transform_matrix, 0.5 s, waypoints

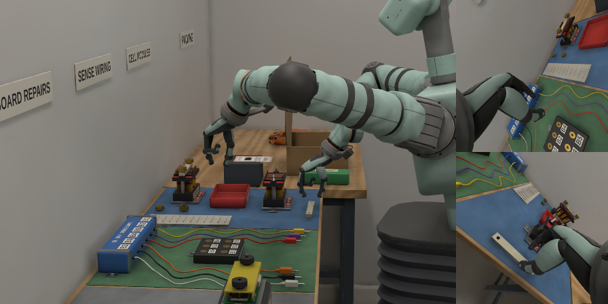R 419 -139 49, -1 0 -100, 97 23 -1, 17, tips 13 19 104, 13 60 105, 5 37 63. L 543 197 201, 0 0 -100, -99 17 0, 16, tips 12 -19 104, 13 -59 105, 5 -36 62. Base. Camera -153 1767 588, 38 -90 -21, -92 -39 -2
right matrix: -0.228 0.974 -0.007 0.419 0.974 0.228 0.001 -0.139 0.002 -0.007 -1.000 0.049; gripper: 0.017; thumb: 0.013 0.019 0.104; index: 0.013 0.060 0.105; middle: 0.005 0.037 0.063
left matrix: -0.167 -0.986 0.000 0.543 -0.986 0.167 0.002 0.197 -0.002 0.000 -1.000 0.201; gripper: 0.016; thumb: 0.012 -0.019 0.104; index: 0.013 -0.059 0.105; middle: 0.005 -0.036 0.062
base: 0.000 0.000 0.000

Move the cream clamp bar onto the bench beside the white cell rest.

right matrix: -0.228 0.974 -0.004 0.421 0.974 0.228 0.008 -0.129 0.009 -0.002 -1.000 0.012; gripper: 0.007; thumb: 0.013 0.024 0.104; index: 0.013 0.054 0.105; middle: 0.005 0.036 0.062
left matrix: -0.151 -0.989 0.001 0.543 -0.989 0.151 0.002 0.197 -0.002 0.000 -1.000 0.201; thumb: 0.013 -0.020 0.104; index: 0.013 -0.058 0.105
base: 0.000 0.000 0.001
